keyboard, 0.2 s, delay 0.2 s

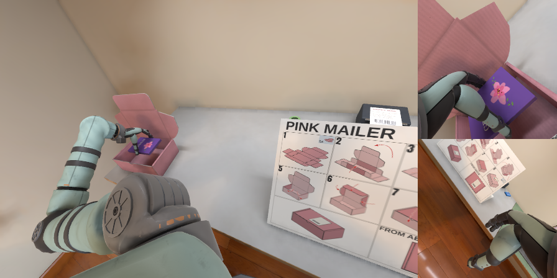R 414 351 -273, 0 100 0, 27 0 96, 66, tips 13 0 104, 18 78 106, 3 79 105. L -378 372 488, 1 100 2, -36 2 -93, 81, tips 13 11 103, 18 -89 104, 4 -89 105. Base. Head 66 34. Camera 494, -15 63 76, 97 22 0

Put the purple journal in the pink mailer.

L> f29 w3 x8
